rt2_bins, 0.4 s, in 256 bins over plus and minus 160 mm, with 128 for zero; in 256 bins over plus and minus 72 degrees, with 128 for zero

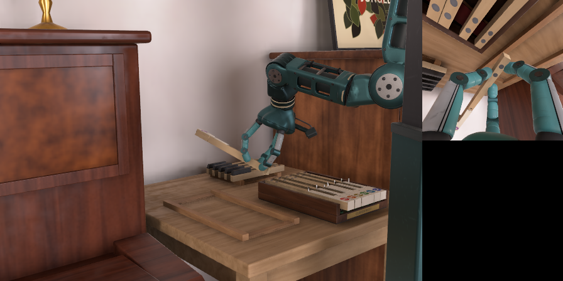R 335 272 105, 1 41 -91, -71 65 29, 27, tips 0 -9 153, 24 14 153, -24 14 153. Base. Camera -845 481 371, 98 -7 -17, -8 -100 -2

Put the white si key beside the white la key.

0 140 103 129 145 142 52 233 128 128 128 128 128 128 128 128 128 128 128 128
